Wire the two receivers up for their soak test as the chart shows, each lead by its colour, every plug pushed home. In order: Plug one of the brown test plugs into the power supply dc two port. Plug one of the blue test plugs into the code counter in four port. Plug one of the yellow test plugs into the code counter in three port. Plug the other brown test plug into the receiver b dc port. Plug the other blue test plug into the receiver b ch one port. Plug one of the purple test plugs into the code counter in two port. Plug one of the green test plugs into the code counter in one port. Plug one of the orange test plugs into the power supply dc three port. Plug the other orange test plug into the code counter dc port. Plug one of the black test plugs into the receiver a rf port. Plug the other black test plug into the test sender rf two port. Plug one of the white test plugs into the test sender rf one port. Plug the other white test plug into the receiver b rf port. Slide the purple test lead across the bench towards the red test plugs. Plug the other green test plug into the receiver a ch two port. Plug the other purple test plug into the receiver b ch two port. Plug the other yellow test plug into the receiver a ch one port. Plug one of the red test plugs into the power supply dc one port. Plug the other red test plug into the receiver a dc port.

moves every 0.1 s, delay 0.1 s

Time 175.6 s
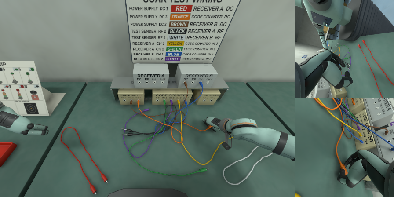C547 R582637326527594520440501580003t515526590i515548591m505536556e629569247 L410588295512594532406500534008t515475590i514445592m505464562e371517226 E500539

hold
R500498499m500500498
R500496499
R500494499
R500491499
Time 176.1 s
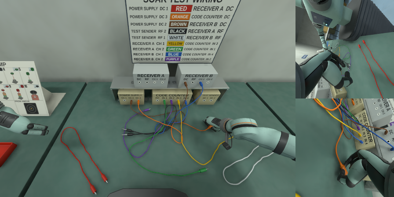C547 R582637326527594520440501580003t515526590i515548591m505536554e629569247 L410588295512594532406500534008t515475590i514445592m505464562e371517226 E500539

R500489499m500501499
R500492499
hold
hold
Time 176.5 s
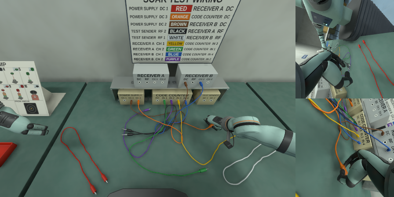C547 R582633326527594520440501580003t515526590i515548591m505537553e630566247 L410588295512594532406500534008t515475590i514445592m505464562e371517227 E500539

hold
R497488497t501513494i502489494m500500501
R493476495500499500500t502519489i504483489
R485471492500495501500t502521488i504482487
R478471489499491501500t503521487i503481486m500501499
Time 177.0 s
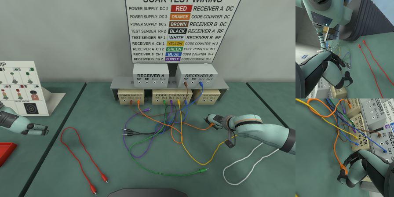C547 R580629325527594520440501580003t514527590i517547592m505537553e630563247 L410588295512594532406500534008t515475590i514445592m505464562e371517226 E500539

R469473485498487502500
R462476482498485502500
R458480481498485502500t504520488
R455483482497485503500
